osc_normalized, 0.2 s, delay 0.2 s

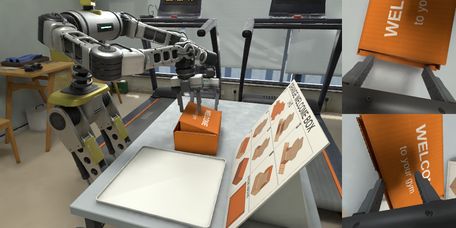R 490 -81 885, 14 1 -99, 99 9 14, 56. L 515 50 845, 4 -44 -90, -100 -9 0, 90. Base. Camera 706 -935 1219, -30 88 -38, 95 32 -1

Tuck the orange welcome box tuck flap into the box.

[0.002, -0.215, 0.016, 0.182, -0.040, 0.049, -0.01, -0.013, 0.038, 0.027, -0.100, -0.090, -0.015, -0.63, 0.000, 0.000, 0.000]
